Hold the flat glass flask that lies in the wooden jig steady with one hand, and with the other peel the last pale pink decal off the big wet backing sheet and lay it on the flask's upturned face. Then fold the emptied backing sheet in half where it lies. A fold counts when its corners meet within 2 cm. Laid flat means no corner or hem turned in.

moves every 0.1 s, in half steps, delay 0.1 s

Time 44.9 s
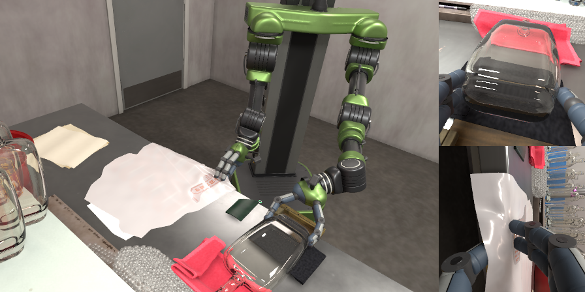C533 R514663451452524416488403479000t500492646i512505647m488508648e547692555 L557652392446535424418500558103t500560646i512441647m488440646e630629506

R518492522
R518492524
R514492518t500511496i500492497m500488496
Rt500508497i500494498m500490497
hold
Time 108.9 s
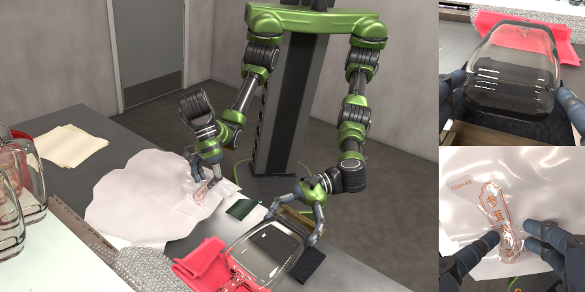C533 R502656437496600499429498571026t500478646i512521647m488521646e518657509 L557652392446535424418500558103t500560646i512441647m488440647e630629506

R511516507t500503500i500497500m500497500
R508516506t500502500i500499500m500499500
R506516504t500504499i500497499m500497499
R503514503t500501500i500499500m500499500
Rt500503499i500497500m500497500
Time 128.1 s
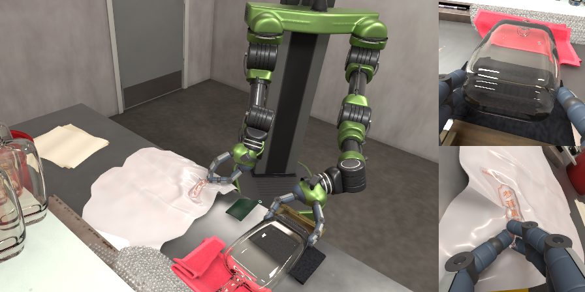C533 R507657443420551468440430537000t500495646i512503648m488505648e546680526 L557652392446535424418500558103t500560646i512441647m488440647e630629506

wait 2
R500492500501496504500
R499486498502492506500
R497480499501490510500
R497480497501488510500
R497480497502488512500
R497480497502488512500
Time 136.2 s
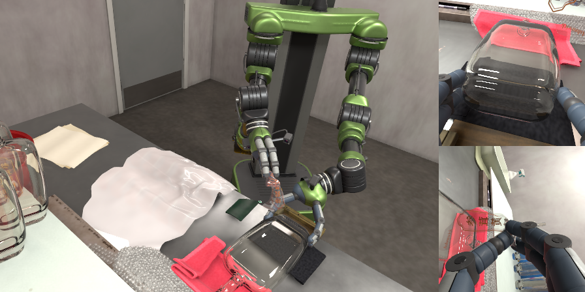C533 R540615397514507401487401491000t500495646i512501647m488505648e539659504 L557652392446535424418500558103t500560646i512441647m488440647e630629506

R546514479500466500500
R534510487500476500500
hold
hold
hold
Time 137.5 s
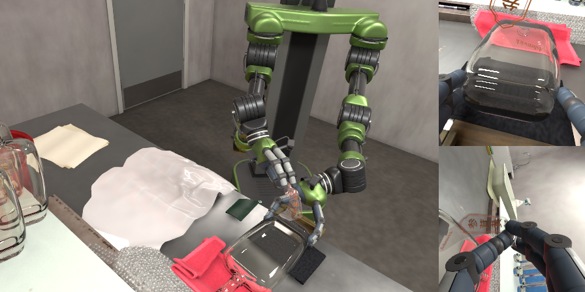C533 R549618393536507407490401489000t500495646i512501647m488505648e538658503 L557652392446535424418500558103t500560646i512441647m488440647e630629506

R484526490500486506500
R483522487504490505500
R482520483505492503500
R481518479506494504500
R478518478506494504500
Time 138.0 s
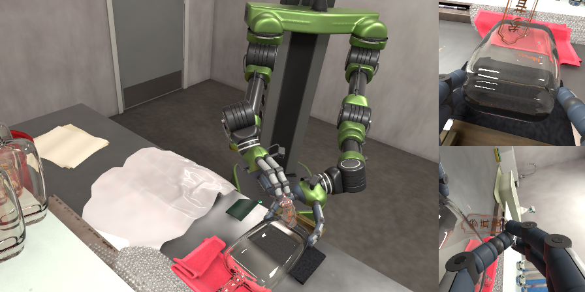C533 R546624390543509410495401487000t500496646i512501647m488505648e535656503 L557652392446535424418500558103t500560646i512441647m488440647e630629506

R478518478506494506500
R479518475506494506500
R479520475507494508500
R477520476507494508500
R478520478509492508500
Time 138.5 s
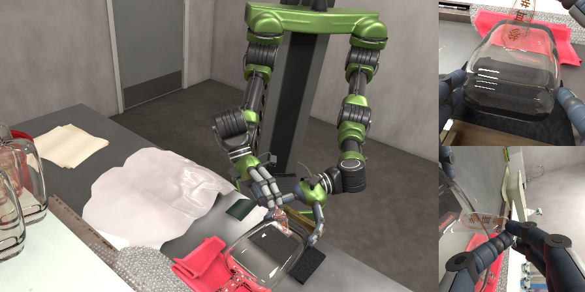C533 R541628385547515413499402482000t500496646i512501647m488505648e532651500 L557652392446535424418500558103t500560646i512441647m488440647e630629506

R478520478509492508500
R478520478509492508500
R480520477507492508500
R480518477507492508500
R482518478507492508500
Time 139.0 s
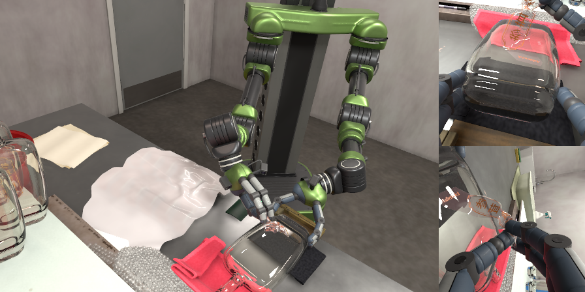C533 R537633380551523417506403477000t500496646i512501647m488505648e529644496 L557652392446535424418500558103t500560646i512441647m488440647e630629506

R481518479507492508500
R483516480507492508500
R487510487
hold
R498500501
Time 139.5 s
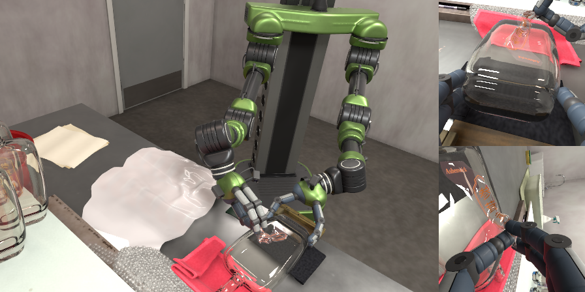C533 R533636375554529421512404473000t500496646i512501647m488505648e527636493 L557652392446535424418500558103t500560646i512441647m488440647e630629506

hold
hold
R499502496504498505500
R496506489507494508500
R494510483510492511500
R494510483511492513500
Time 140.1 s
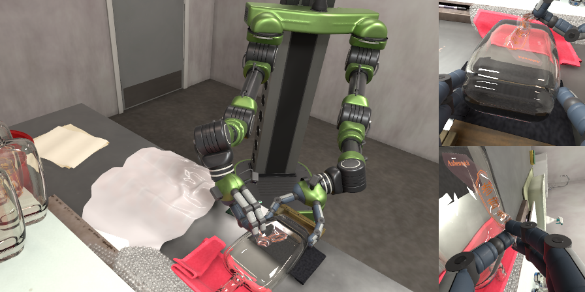C533 R532638374554532422515405471000t500496646i512501647m488505648e527633492 L557652392446535424418500558103t500560646i512441647m488440647e630629506

R495510485509492516500
R496506489509492516500
R498504492
hold
hold
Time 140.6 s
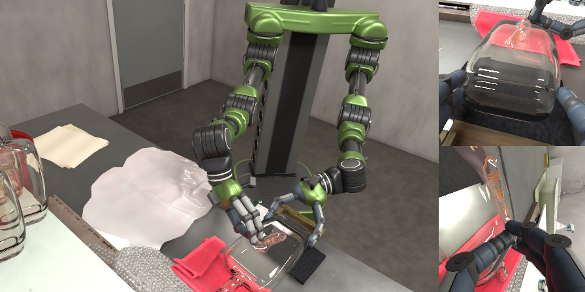C533 R531640371555542428525409467000t500496646i512501647m488505648e527619488 L557652392446535424418500558103t500560646i512441647m488440647e630629506

R501498504501500502500
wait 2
R505494503t500512494i500491495m500488494
R504490501t500503497i500500498m500497497
R501488504t500492499i500510499m500506498
R496488508t500488500i500513500m500509499
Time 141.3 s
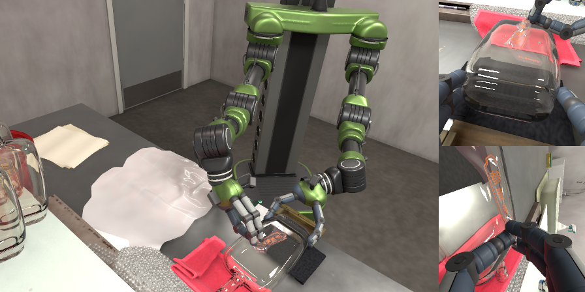C533 R531640371555543428526409466000t500496646i512502647m488506648e527617487 L557652392446535424418500558103t500560646i512441647m488440647e630629506

R490490516t500487501i500513501m500511500
R484494522t500493501i500508501m500507501
R480496528t500498500i500503500m500503500
R478494530
R476486535i500499500
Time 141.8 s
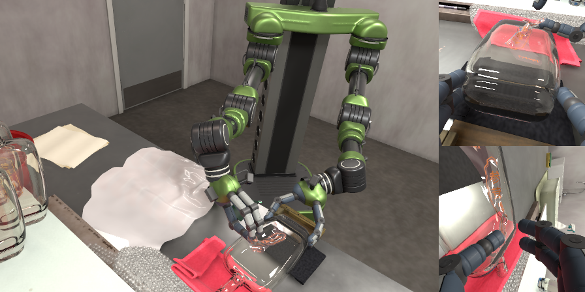C533 R529638373555543428526410466015t500483646i512516647m488515647e526621488 L557652392446535424418500558103t500560646i512441647m488440647e630629506

R477478539
R476470543
R476468543
R483476533
R491486518
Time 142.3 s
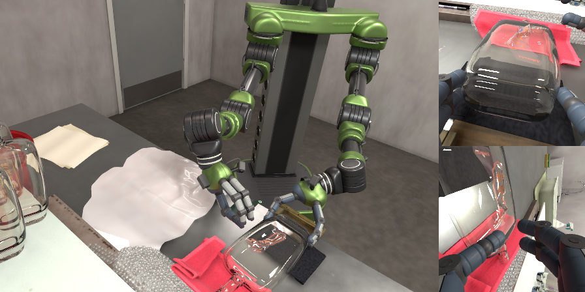C533 R524634380554542428526409466014t500484645i512515647m488515647e523628491 L557652392446535424418500558103t500560646i512441647m488440647e630629506

hold
hold
R518502490501502502500
R534508476503504501500
R550514465503504503500
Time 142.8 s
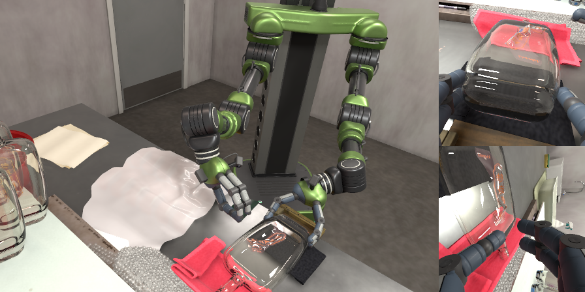C533 R523633382554543428526410466014t500484645i512515647m488515647e522628492 L557652392446535424418500558103t500560646i512441647m488440647e630629506

R553516462503506503500
R541518470503504503500
R529518478
R515518487
R510520491
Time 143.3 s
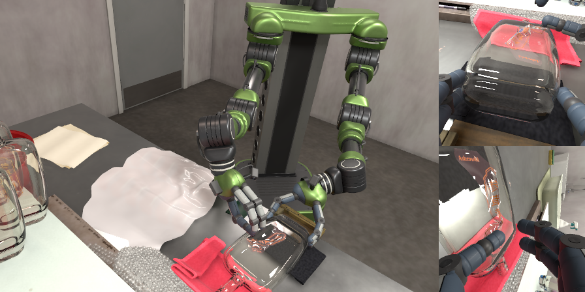C533 R531637375552545427526411463014t500484645i512515647m488515647e527624489 L557652392446535424418500558103t500560646i512441647m488440647e630629506

R504514494
hold
hold
hold
hold
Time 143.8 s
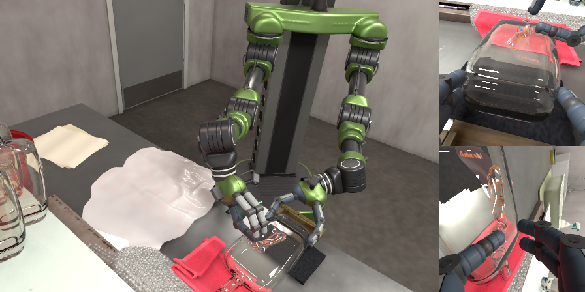C533 R532640373552545427526411463014t500484645i512515647m488515647e528623488 L557652392446535424418500558103t500560646i512441647m488440647e630629506

hold
R501498497
R499498492
R499498485
R499498484
R501498483
R503500482t500499501
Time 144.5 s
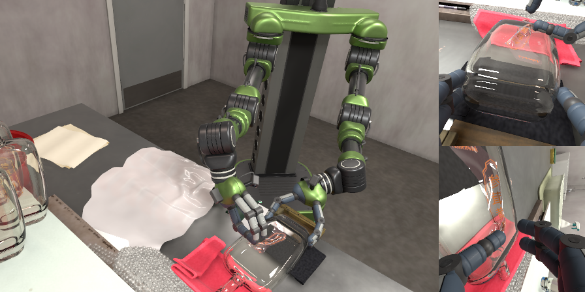C533 R532639372552545427526411463014t500484645i512515647m488515647e528618487 L557652392446535424418500558103t500560646i512441647m488440647e630629506

R505500482
R506500485
R506500494500502500500
R504500501t500497501e503458497
Rt500497501e502484499
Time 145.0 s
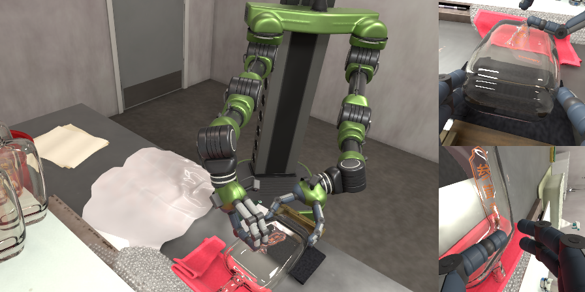C533 R532639367552545427526411463012t500485645i512515647m488515647e528603486 L557652392446535424418500558103t500560646i512441647m488440647e630629506

hold
Rt500496501
hold
R504496505
R502486506
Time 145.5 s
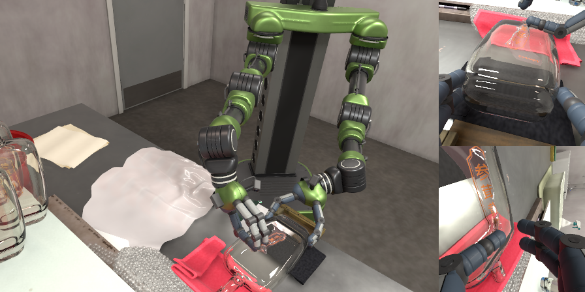C533 R532639367551546427526411462014t500484646i512515647m488515647e528600485 L557652392446535424418500558103t500560646i512441647m488440647e630628506

R501476508e498514501
R496468514t500498500
R493464523t500501500
R489464531t500502499
R489470531
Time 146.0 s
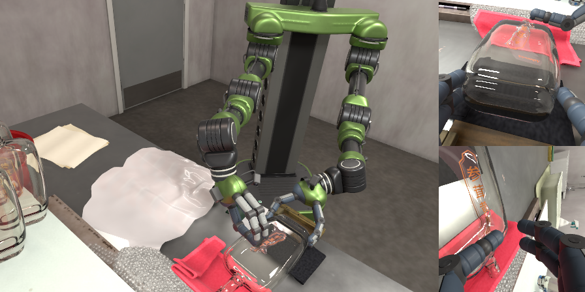C533 R531635368551546427526411463016t500482646i512515647m488515647e528606486 L557652391446535424418500558103t500560646i512441647m488440647e630629506

R495480523
hold
hold
R501496504
R501496504
hold
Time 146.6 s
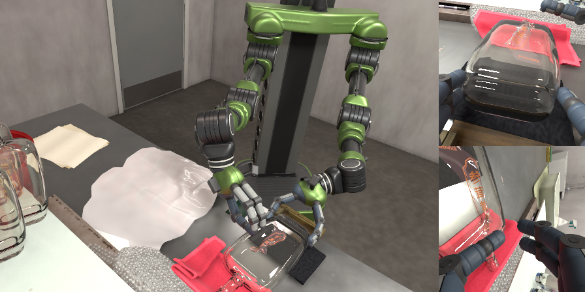C533 R530632371551545427526411463014t500484645i512515647m488515647e527613487 L557652392446535424418500558103t500560646i512441647m488440647e630629506

hold
R504498505
hold
hold
hold
R503496503504512492500t500496500i500505500m500504500
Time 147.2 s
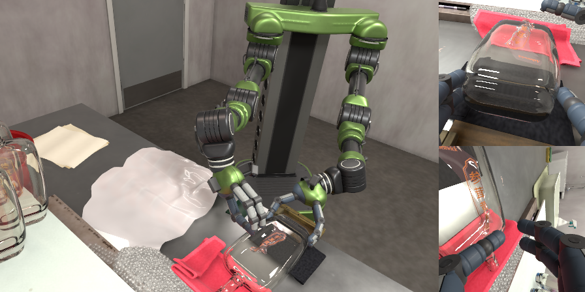C533 R530632372551545427526411463014t500484645i512515647m488515647e527614487 L557652392446535424418500558103t500560646i512441647m488440647e630629506

R505496503506524485500t500495500m500505500
R507496502508534479500m500504500
R508498499508538474500
R506496500508540474500
R506496498508540474500
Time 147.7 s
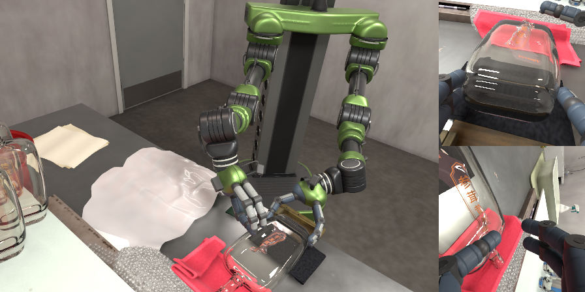C533 R530631371544544421511411456023t500479645i512519647m488520647e528618487 L557652392446535424418500558103t500560646i512441647m488440647e630629506

R506494498508540474500
R508496499510540474500
R508496499510540474500
R508496499508540474500
R508498498508540474500
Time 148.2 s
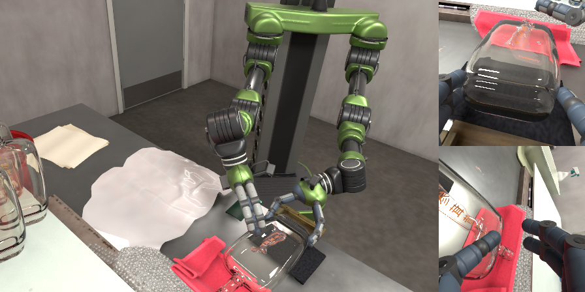C533 R531631370528543414482414452024t500479645i512520647m488520647e530624488 L557652392446535424418500558103t500560646i512441647m488440647e630629506

R508498498508538474500
R506498498508538474500
R506498498509540476500
R506498498509540476500
R508500498509540476500
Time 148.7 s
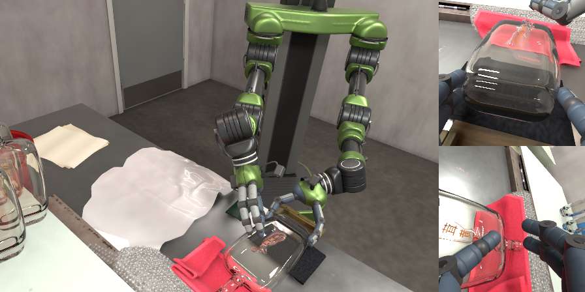C533 R531631369511545411454423455024t500479645i512520647m488520647e533628488 L557652392446535424418500558103t500560646i512441647m488440647e630629506

R508502498508540474500
R506504498508540474500
R505504496508540474500
R506506498508540474500
R508506498508538474500
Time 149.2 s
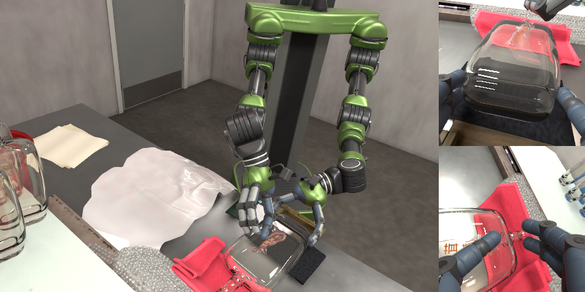C533 R532632368495550413431436467024t500479645i512520647m488520647e536629488 L557652392446535424418500558103t500560646i512441647m488440647e630629506

R506506498508538474500
R505506496510540474500
R503506497511540475500
R505506496509540476500
R506506498509540476500
